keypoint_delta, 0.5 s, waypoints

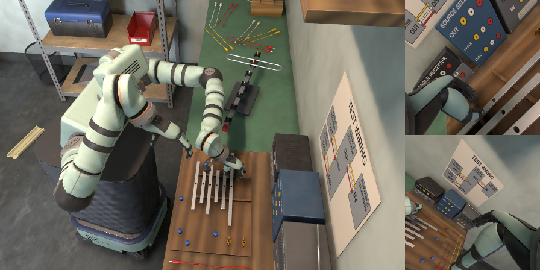R -84 680 543, 0 100 0, 95 0 -30, 81, tips 13 -10 103, 18 89 104, 3 90 105. L 111 1076 724, 0 100 0, -100 0 9, 21, tips 13 -22 104, 18 -56 105, 3 -56 106. Base. Camera 1134, 0 76 65, 100 1 0

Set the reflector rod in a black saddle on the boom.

R500500500t500500500i500500500 L500529500496499500505499499t500500500i500500500m500500500 B500500500
